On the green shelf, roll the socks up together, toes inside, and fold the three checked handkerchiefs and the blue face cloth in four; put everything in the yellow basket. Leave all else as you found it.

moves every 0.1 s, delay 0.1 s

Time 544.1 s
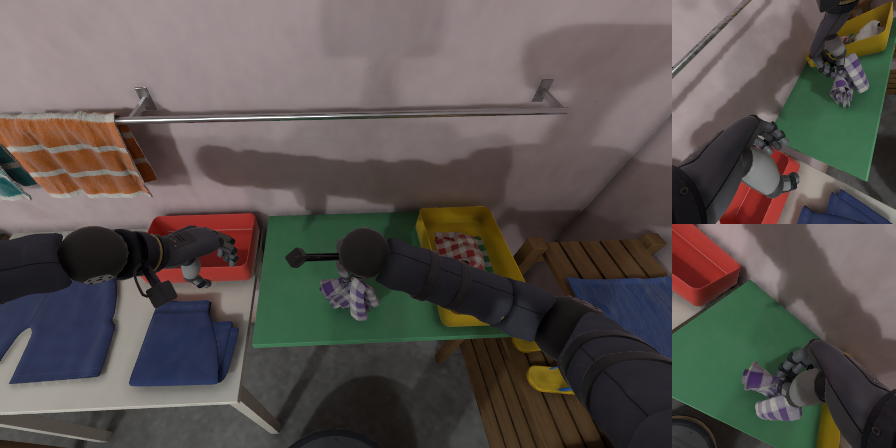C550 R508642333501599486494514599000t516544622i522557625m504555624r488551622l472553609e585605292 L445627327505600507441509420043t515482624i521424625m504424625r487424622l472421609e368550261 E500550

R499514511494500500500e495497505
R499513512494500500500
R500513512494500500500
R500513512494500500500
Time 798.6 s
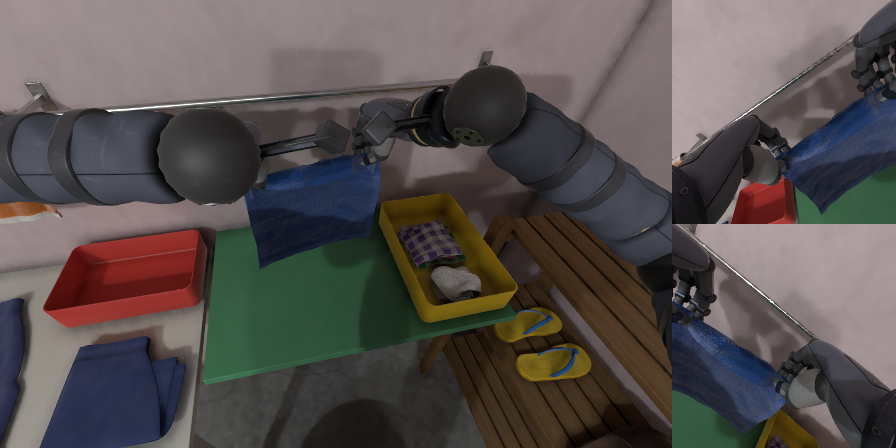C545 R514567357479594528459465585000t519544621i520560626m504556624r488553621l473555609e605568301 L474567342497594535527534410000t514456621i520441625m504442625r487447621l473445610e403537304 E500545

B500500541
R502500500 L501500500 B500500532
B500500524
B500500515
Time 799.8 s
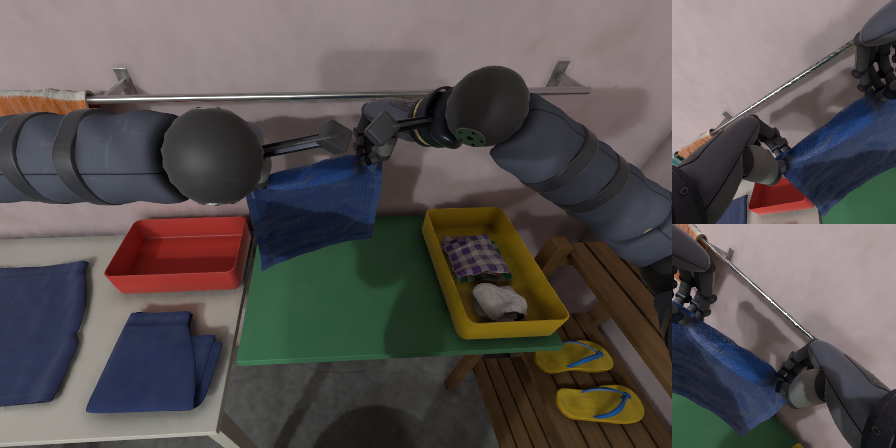C545 R514567357479594528459465584000t519544621i520560626m504556624r488553621l473555609e604568303 L474567342497594535527534410000t514456621i520441625m504442625r487447621l473445610e402537302 E500545

E500501
E500508
E500518
E500522
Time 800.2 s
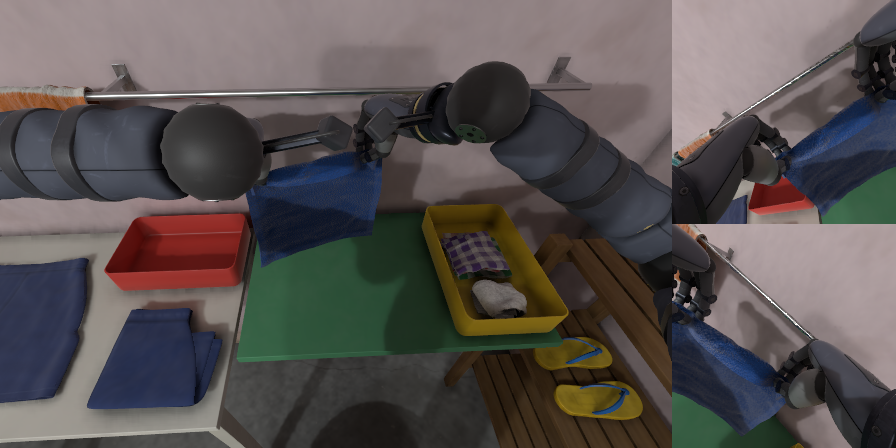C546 R514567357479594528459465584000t519544621i520560626m504556624r488553621l473555609e604567303 L474567342497594535527534410000t514456621i520441625m504442625r487447621l473445610e402537302 E500546

hold
hold
hold
hold
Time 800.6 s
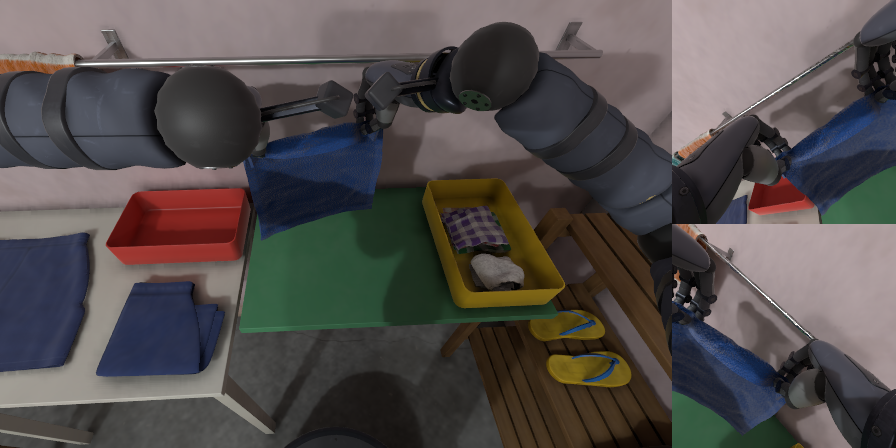C550 R514565358479594528459465585000t519544621i520560626m504556624r488553621l473555609e604566304 L474566343497594535527534410000t514456621i520441625m504442625r487447621l473445610e402536303 E500550

hold
hold
hold
hold
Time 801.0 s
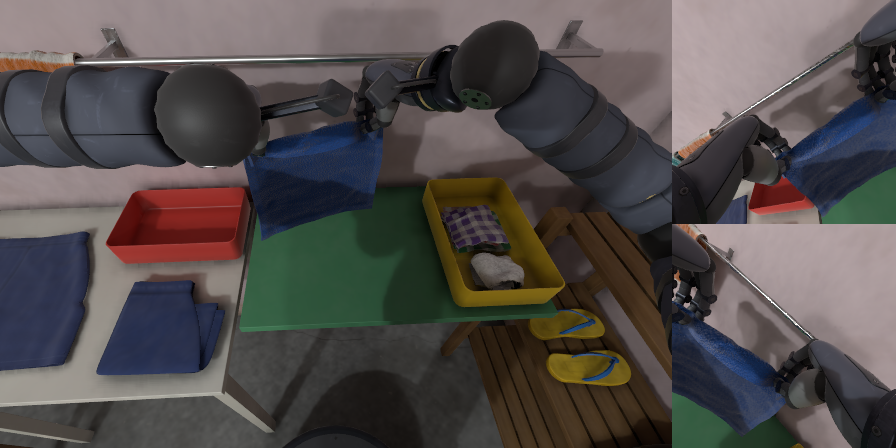C550 R514565358479594528459465585000t519544621i520560626m504556624r488553621l473555609e604566304 L474566343497594535527534410000t514456621i520441625m504442625r487447621l473445610e402536303 E500550

hold
R502502497 L502502496
R504505494499499500500 L504505493499499500500e504494502
R506509491498498499500 L506509489498498500500e507488502
R508511489498498499500 L508511486498498499500e510486502
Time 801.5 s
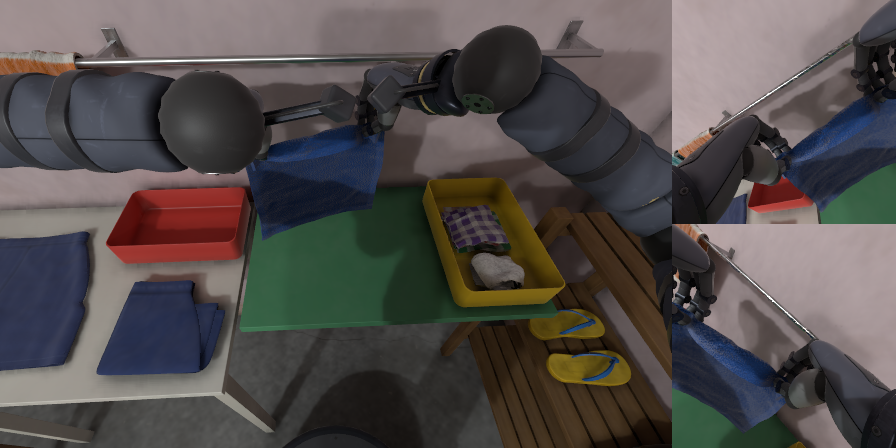C550 R515567357479594527459466584000t519544621i520560626m504556624r488553621l473555609e605567303 L475567341497594534528534410000t514456621i520441625m504442625r487447621l473445610e403535303 E500550

R508512488498498499500 L509512484498498499500e512486503
R508512488498497499500 L509511484498498499500e513487504
R508512488498497499500i500486495 L509511485498498500500e514487505
R508512488498498498500 L509512485497499500500e515485503
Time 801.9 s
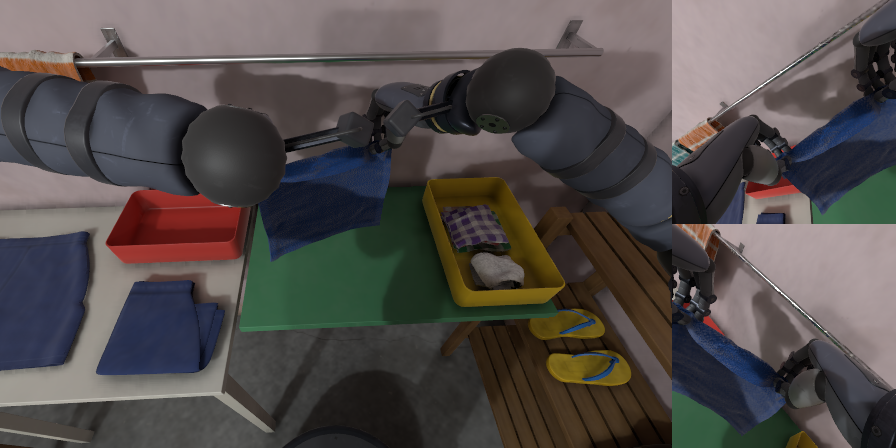C550 R518572352479595524455469584000t520544621i520560625m504556624r488553621l473555609e610569299 L479572335497595531531531410000t514456621i520441625m504442625r487447621l473445610e408529305 E500550

R508512488497498498500 L509512484497499499500e515486502
R508512488497498499500 L508512484498498499500e516487503
R507512489498498499500 L507512486498498499500e519487502
R507513490498498499500 L507513487497498500500e517489503
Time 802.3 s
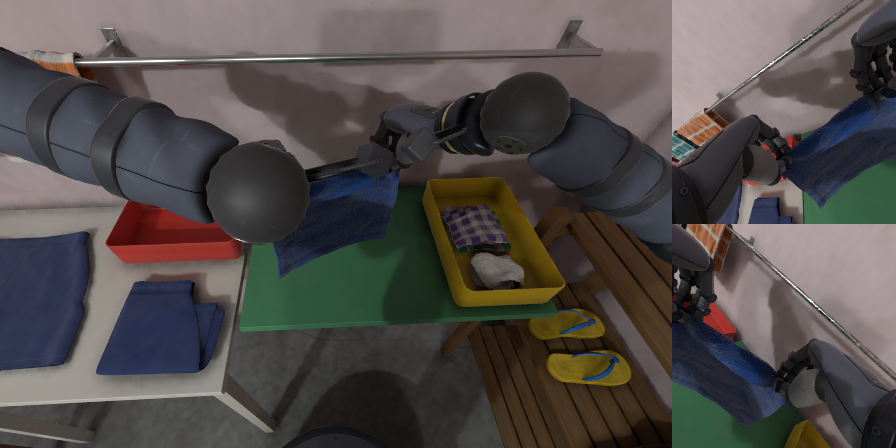C550 R522577346481596520452473583000t520544621i521560626m504556624r488553621l473555609e614570295 L483577328498596528533527410000t514456622i520441625m504442625r487447621l473445610e415523306 E500550

R505515492498498499500 L506515490497498500500e513497505
R503517495498498499500 L504516493498499499500e509505505
R501518499498499499500t498514494 L501518497498500499500
R499519502497500498500 L498519501497500499500
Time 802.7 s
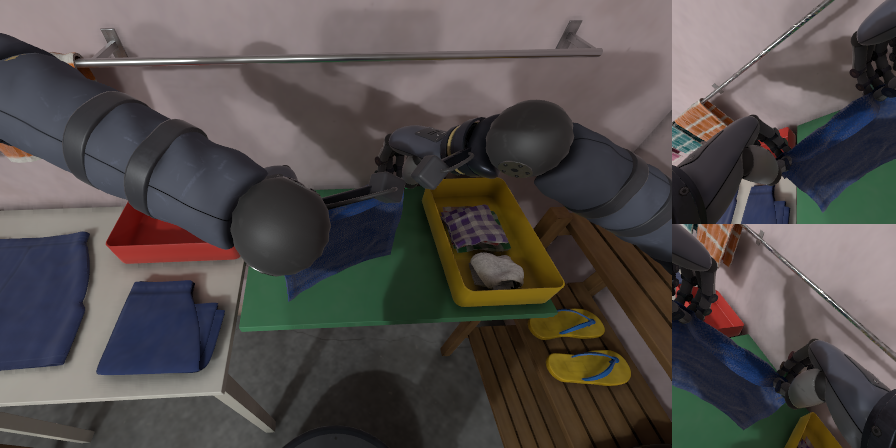C550 R524584343481597517449476583000t520544621i521560626m504556624r488553621l473555609e617572291 L486584324498597525536524410000t514457622i520441625m504442625r487447621l473445610e421521308 E500550

R497518506497500498500 L496518505497500499500
R496517509 L495517509497500499500
R495516511498500499500 L494516511497500499500
R494515513497500498500 L494515513497500499500
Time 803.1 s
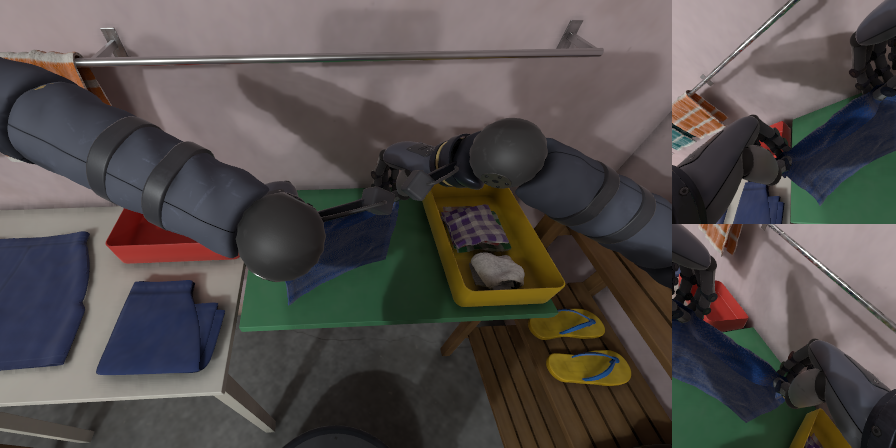C550 R523592345484598513448480583000t520544622i521560626m504556624r488553621l473555609e616576291 L485592325499598520536519409000t514457622i520441625m504442625r487447621l473445610e419527310 E500550

R494515514497500498500 L493515514497500499500
R493514515497499498500 L492515515497501499500e487508497
R493514514498500498500 L492514515497501499500e487505496
R493514514498500498500 L492514514498500499500
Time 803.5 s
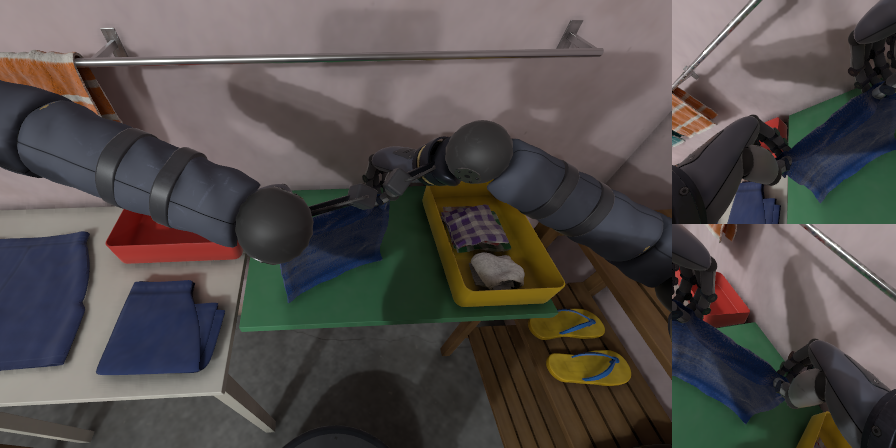C550 R520599351486599508447486584000t520544622i521560626m504556624r488553621l473555609e611578295 L482599331501599516536514408000t514457622i520441625m504442625r487447621l473445610e414531309 E500550

R493514514498500499500 L492514515498500499500
R493514515498500499500 L492514515498500499500
R493515515 L492514515498500499500
R493514514499500499500 L492514515
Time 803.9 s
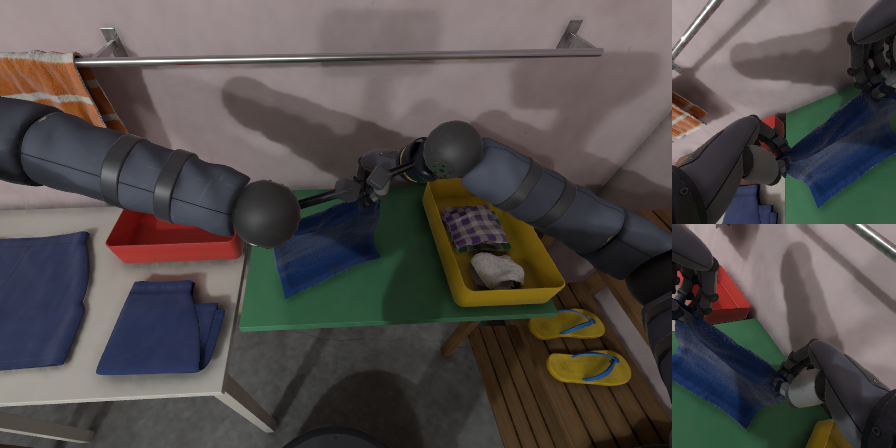C550 R517605357489599505447490584000t520544622i521560626m504556624r488553621l473555609e605580298 L479605337502599512536511407000t514457622i520441625m504442625r487447621l473445610e410535308 E500550

R494514514 L492514515m500506498
R494514514 L493514514
R494515513 L493515514e495506499
R494516513 L493515514i500513496e498506500
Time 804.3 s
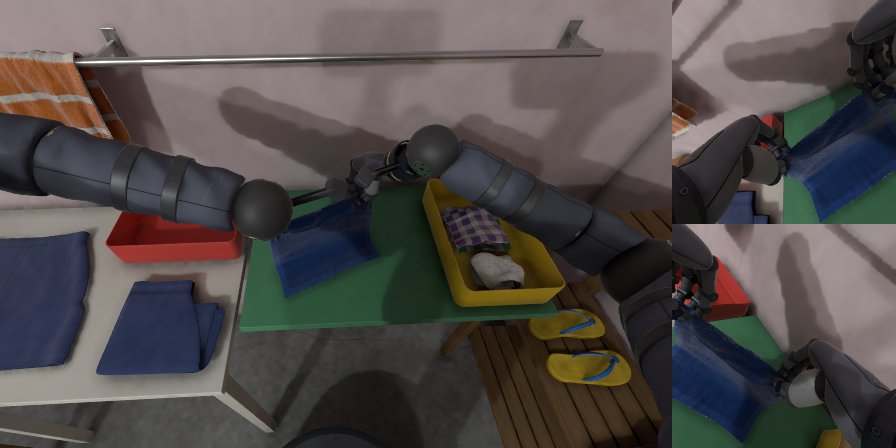C550 R514612363490599503447492584000t520544622i521560626m504556624r488553621l473555609e600582301 L476612344503599511536509407000t514457622i520441625m504442625r487447621l473445610e408539307 E500550

R494516513502500501500 L493515513501500500500e498508500
R494515512503500502500 L493516512503500501500t503485494e500510501
R496513509503500502500 L495513509504500501500t503484493m501506497r500501500e500509501
R498509506503500502500 L497509506503499501500i499513495l500501500e502506502
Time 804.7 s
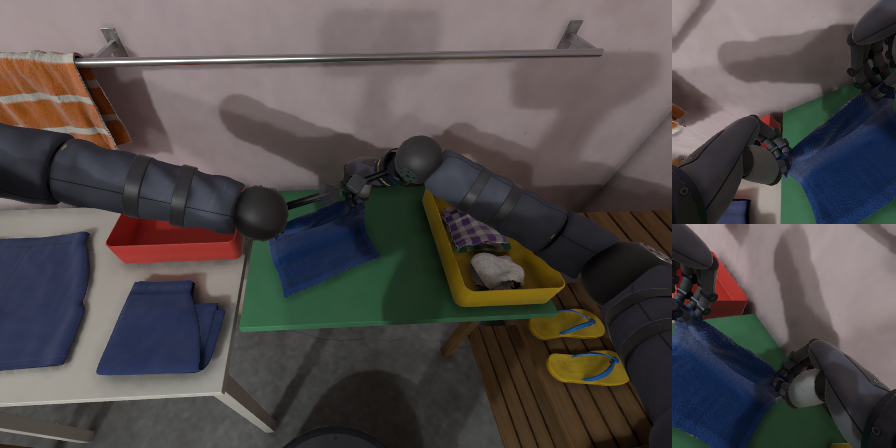C550 R511619369488599505447489584000t520544622i521560626m504556624r488553621l473555609e596585301 L473619349502599513535511407000t514457622i521442626m504442625r487447621l473445610e407542307 E500550

R499504502 L498504503
R500501500 L499501501501500500500
hold
hold
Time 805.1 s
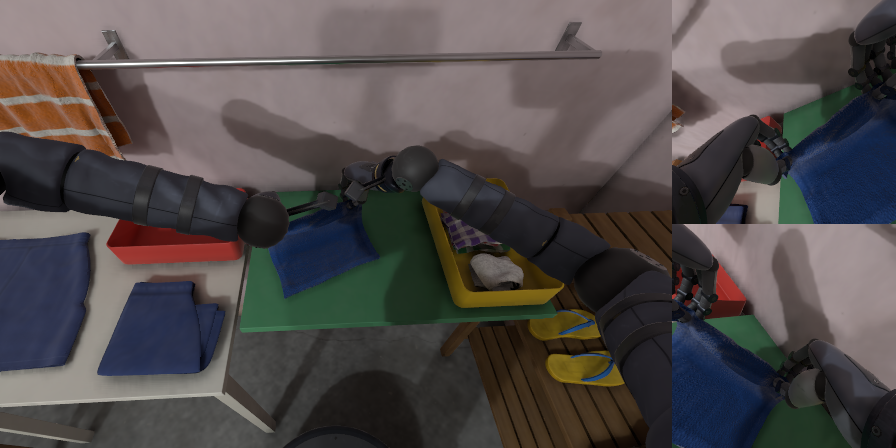C550 R510622371486599508447486584000t520544622i521560626m504556624r488553621l473555609e595587301 L472622351501599515536514408000t515457622i521442626m505442625r487448621l473446610e407545308 E500550

R501502498499501500500 L500502498499499499500
R502504496497502500500 L501504496498499498500
R503507494496502500500 L502507494498498497500
R503509493495502500500 L502509493497497496500
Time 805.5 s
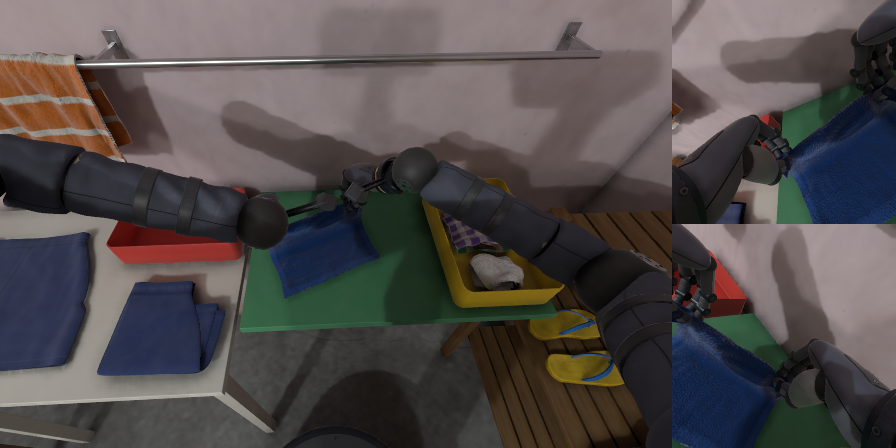C550 R511623370487599506448488585000t520544622i521560626m504556624r488553621l473555609e595588300 L472623350503599514537512408000t515457622i521442626m505442625r487448621l473446610e407546307 E500550

R503509492495501498500 L502510492496499497500
R504509492495500497500 L503509492495500497500
R504509492495500497500 L504509491494501498500
R504509492495500497500 L504509491494501498500
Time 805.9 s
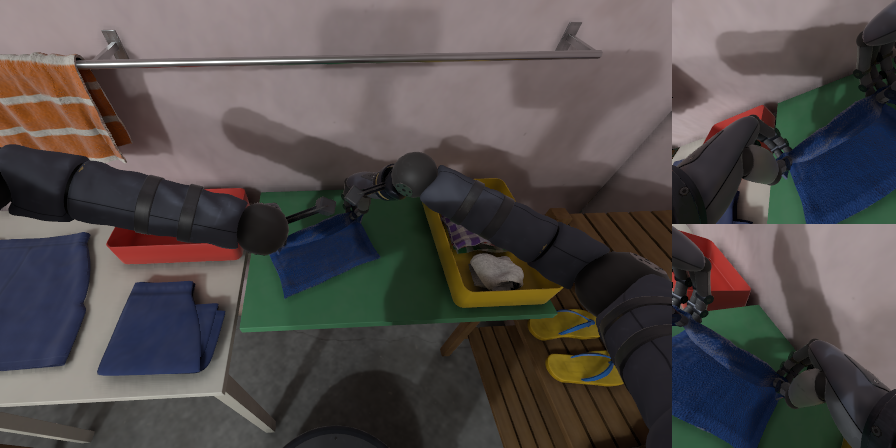C550 R512628366489599499450495586000t520543622i521560626m504556624r488553621l473555609e596589300 L473628347508599508539505408000t515457622i521442626m505443625r487448621l473446610e407549307 E500550

R504509492495499497500 L504509491495500498500
R504509492495499497500 L503510492495500498500t503483493
R505509492495499497500 L504509492495501498500e501502501
R505510491496500498500t498515494e503500500 L504509491496501498500m500506498e501502501
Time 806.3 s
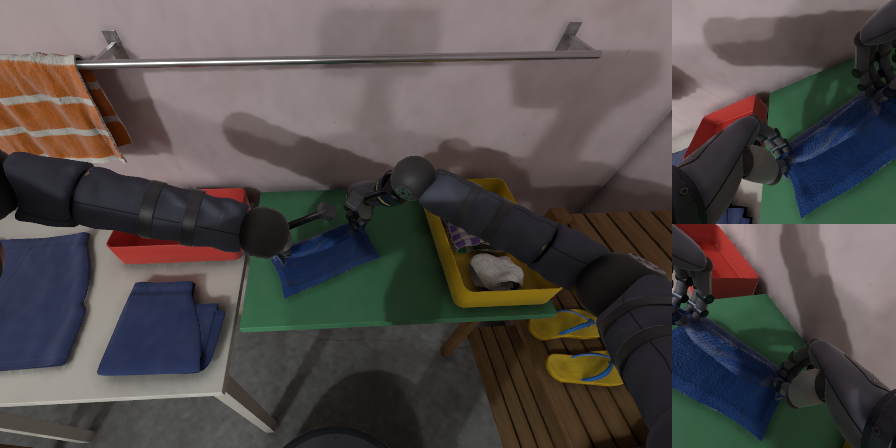C550 R514632362494599491449504586000t520543622i521560626m504556624r488553621l473555609e596589300 L475632343511599500538496408000t515458622i521442626m505443625r487448621l473446609e407551307 E500550

R505509492496500498500 L504509491496500498500e500505500
R504508492496499498500 L504509492496500498500e500506500
R502508493497499498500m500496498r500499500l500499500 L502508493496501499500r500501500e500504500
R502506495498500498500i499485495 L501506495e500503500
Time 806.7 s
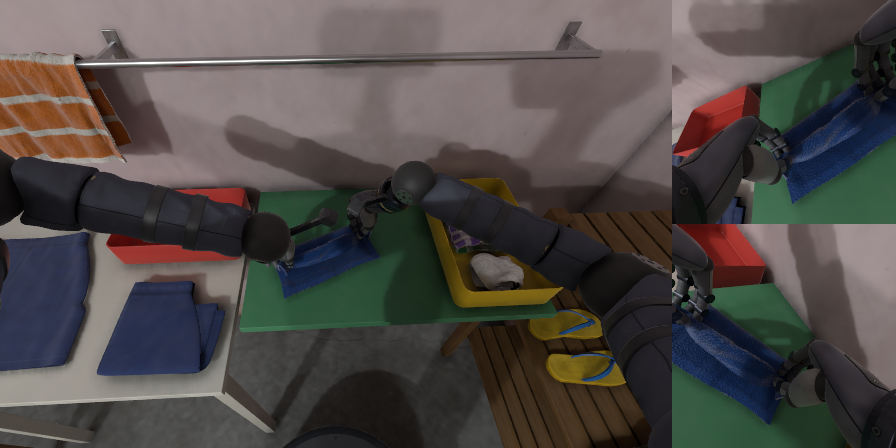C550 R516635358497599485448511585000t520544622i521560626m504556624r488553621l473555609e597588299 L477636339514599494538489408000t515458622i521442626m504443625r487448621l473446610e407552308 E500550

Rt498515493 L501502498499500499500e500500500
R501501499499500500500m501496499
Ri500485495
hold
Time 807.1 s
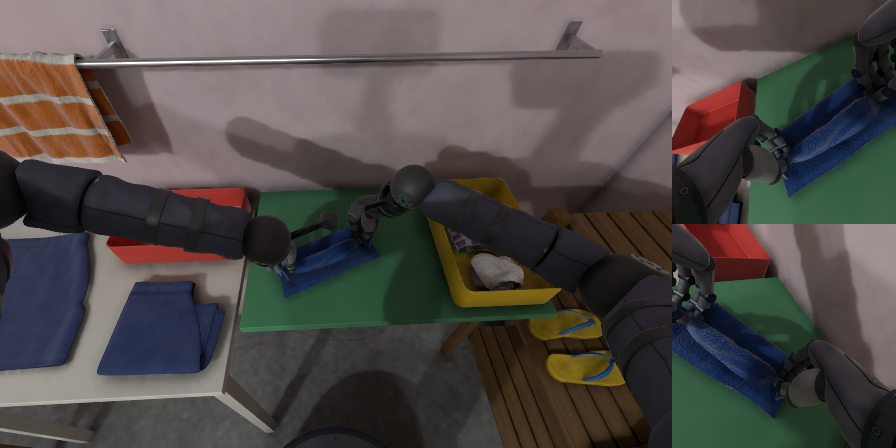C550 R517637357499598483448514585000t519543622i520560626m504556624r488552621l473554609e597589299 L478637337515598491537486408000t515458622i521442626m504443625r487449621l473446609e407553308 E500550

Rt499516493m500496498r500499500
Rl500499500
hold
R500500501 L500500500
R499501502 L499501501
R499501502 L499502502
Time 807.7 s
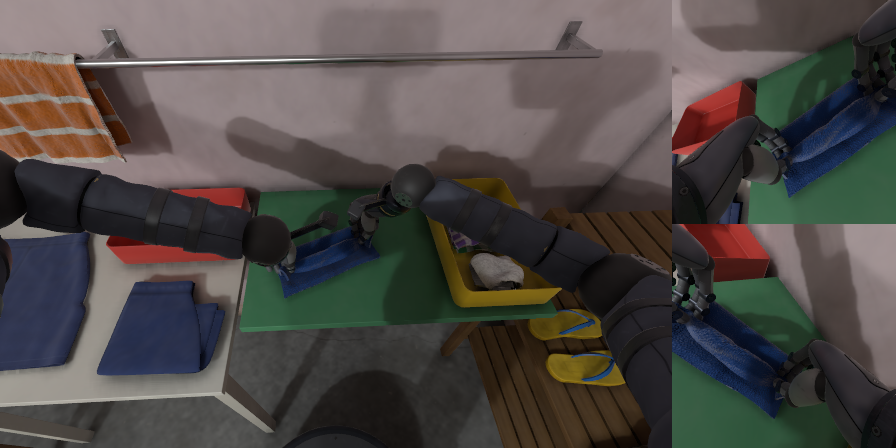C550 R517637357498598483449514585000t519543622i521559626m504555624r488551621l473553609e597589299 L478637338515598491537486408000t515458622i521442626m504443625r487449621l473446610e407553308 E500550

R499502503 L498503503
R498502503 L498503503t503484493
R499502502499500499500t497509497i499489497m501498500r500502500l500502500 L498502502499500500500t502491497i499509497m500504498r500498500l500498500
R500501502t496496501i500497499m500503501r500507500l500506500 L499501501498500499500t501503500i500501499m500499499r500493500l500495500
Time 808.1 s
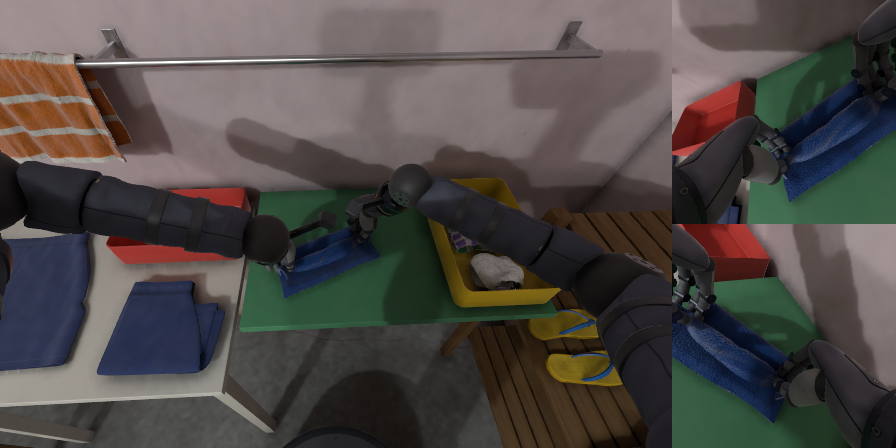C550 R516638358499598482448514584000t519543622i521559626m504555624r488551621l473553609e595589300 L477638339515598491537486408000t515458622i521442626m504443625r487449621l473446610e407554307 E500550

R500500501498499499500t496491502i500501499m500505501r500508500l500507500 L500500500497500499500t500508502i500498500m500497500r500491500
R501499499497499499500t496487502i500504499m500508501r500509500l500507500 L500499499497500499500t500513502i500494500m500494500r500491500l499492500
R501499498497500498500t497487501i500506499m500507500r500507500l500507500 L500498499497501499500t500512502i499494500m500494501r500493500l500491500
R501499498498500499500t499493500i500505500r500505500l500507500 L501498498i500494500m500495500r500494500l500491500
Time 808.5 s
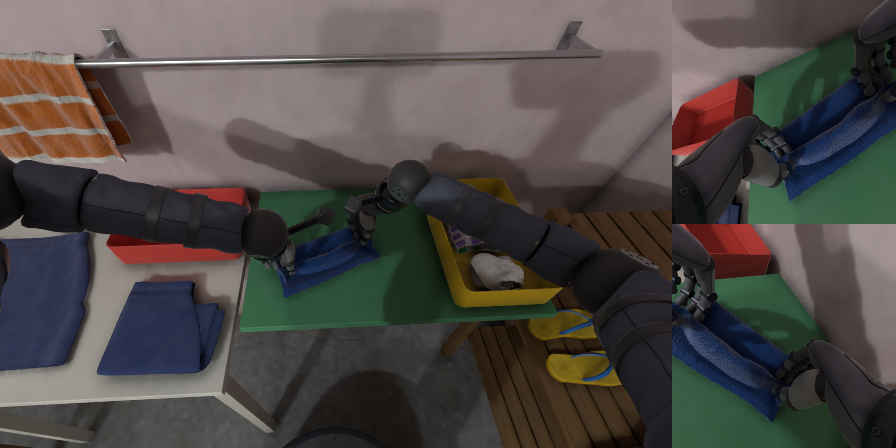C550 R517638358501598479448518584014t516533625i521561625m504562626r488561621l473561609e594588301 L477638339516598487536482409014t515467624i521439625m504438625r487439621l472439610e406553307 E500550

R501499498t500495499i500505500m500504499r500506500l500507500 L501498497499500499500t500505500i500495500m500495500r500494500l500493500
R502499497499500499500t500497500i500505501m500505500r500506500l500507500 L501498497t500503500i500496500m500495500r500495500l500495500
R502498496t500495500i500506500m500506500r500507500l500507500 L502498497t500505499i500495500m500494500r500494500l500495500
R501497497t500495500i500505500m500506500r500506500l500506500 L502498497i500496500l500495500
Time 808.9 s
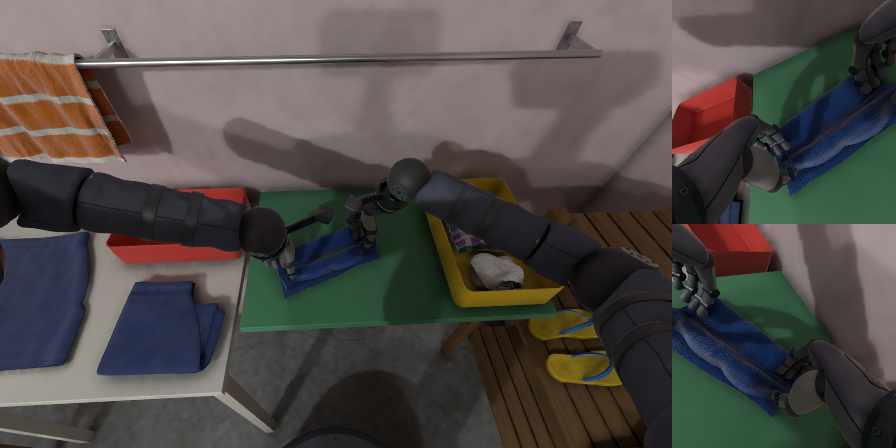C550 R517638357502597477448521583027t515526624i521568626m504568625r488568621l473570609e594588301 L478638338517597485536480409027t515474625i521432625m504432625r487432621l473430610e406553307 E500550

R501496498t500494500i500506500m500506500r500506500l500506500 L501497497t500506500i500494500m500495500r500494500l500494500
R501495497501500501500t500495500 L501495497t500505500i500495500m500496500l500495500
R502492497502500502500t500496500i500504500m500504500r500504500l500504500 L501492497502500501500t500505500i500496500m500496500r500496500l500496500
R502489497503500502500t500497500i500503500 L501489497504499502500i500497500m500497500r500497500l500497500
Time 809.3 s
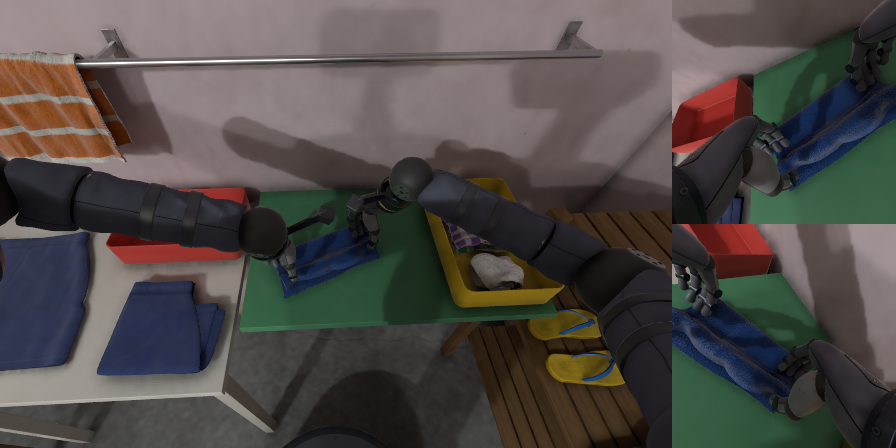C550 R518636356501598478448519583040t515520624i521574626m504574625r488575621l473577609e596587300 L478636336517597485536480409039t515480624i521426625m504426625r487425621l473423610e406552307 E500550

R501487497504500502500 L502486497505499502500
R502485497505501503500t500498500i500502500m500502500r500502500l500501500e504499499 L501485497505500502500t500502500i500498500m500498500r500498500l500498500e503490502
R504485497505501503500r500501500e513497494 L499486497505500502500
R507486495505500503500i500501500m500500501 L498488497505502502500t500501500
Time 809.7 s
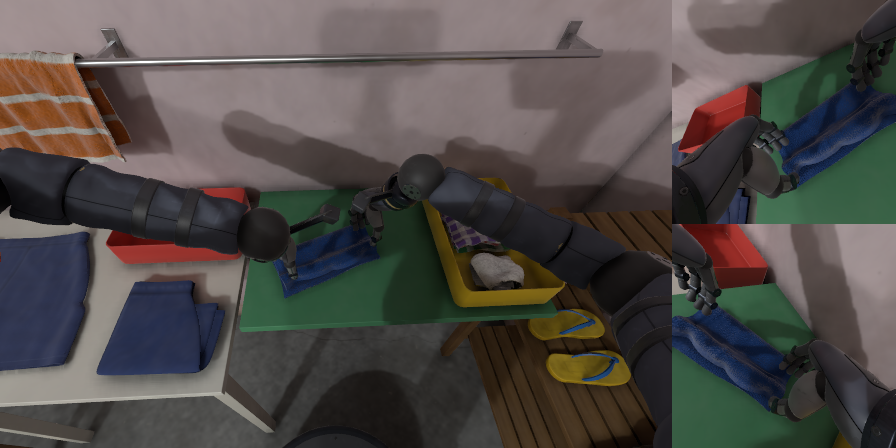C550 R518629355497599484448512585045t514517624i521577625m504577625r488577621l473579609e599586299 L478630335514599493537488408045t515483624i521423625m504423625r487423621l473420610e406549307 E500550

R510487493504500502500i500499500m500499500 L496490497504508502500
R513488492503500502500t501500500r500499500 L494492496502513501500
R515489491503500502500 L493494495502515501500
R517489490503500502500t500501500l499499500 L492496495503515501500t500499500i500501500m500501500r500501500l500501500
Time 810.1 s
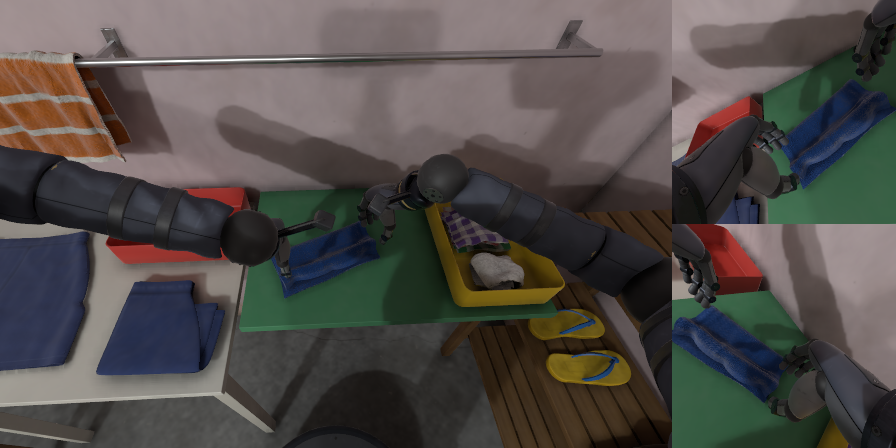C550 R523624352494599491448505585045t515517624i521576625m504576625r488577621l473579609e606585295 L476625334511599497524494403046t515483624i521423625m504423625r487422621l473420610e403546305 E500550

R518490489503500501500t500501500 L492496495502515501500
R518490489503500501500t500502500i500498500r500499500 L492495495502515501500e484491487
R517489490503500502500t500501500i500499500m500499500 L492495496503515501500
R518489490503500502500t500502500i500499500r500499500l500499500 L492496495502515501500i500501500l500501500
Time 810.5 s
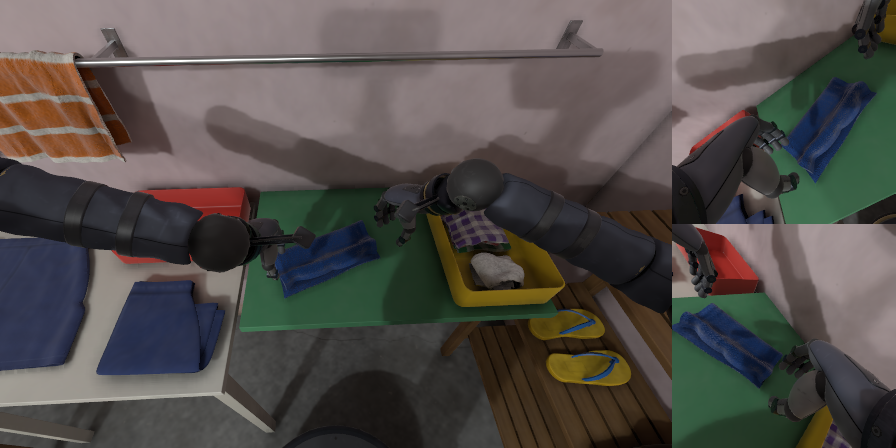C550 R531619348491600496448499586043t515518624i521575625m504576625r488576621l472578609e615582288 L473623332509600498501498400044t515483624i521424625m504424625r487423621l473421610e396543300 E500550

R518490490504500501500t500501500 L492496495502515501500
R517490490504500501500t500502500i500498500r500499500 L492496495503515501500
R517490490503500502500t500501500i500499500m500499500 L492495495503515501500
R516490491503500502500 L492496495502513501500t500499500m500501500r500501500
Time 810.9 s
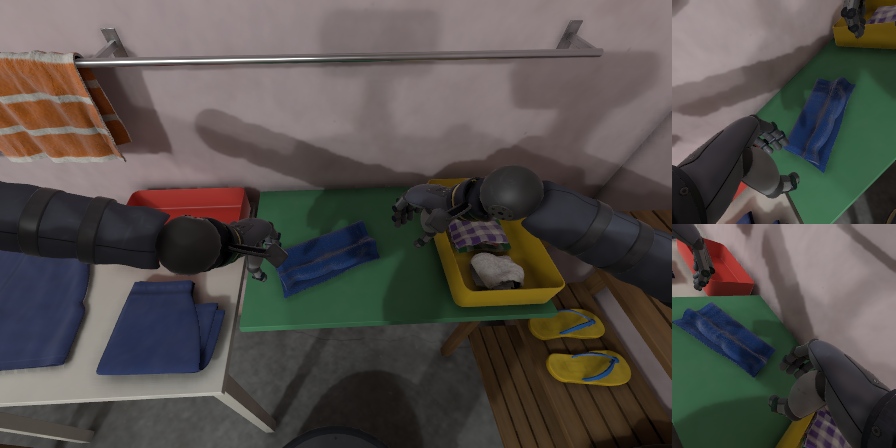C550 R539614344489599502448493585040t515519624i521574625m504575625r488576621l472578609e623579280 L469622330507600500478502403044t515483624i521424625m504424625r487423621l473422610e388541293 E500550

R513493492 L494496497501510500500e486502485
R509495495501500501500 L496498498501507500500e490506489
hold
R501500500 L500500500500501500500
